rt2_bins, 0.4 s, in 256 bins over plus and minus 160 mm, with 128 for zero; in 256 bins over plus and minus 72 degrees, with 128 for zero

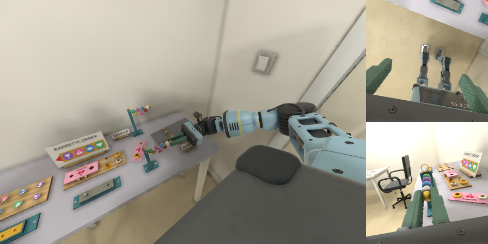R 468 -215 953, 12 99 2, 99 -12 1, 14. L 332 155 1241, 0 0 -100, 0 -100 0, 110. Base. Head -37 40. Camera 168 -51 1350, 61 -45 -65, -60 -80 0

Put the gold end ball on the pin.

0 128 128 128 128 128 128 189 128 128 128 128 128 128 0 128 128 128 128 128
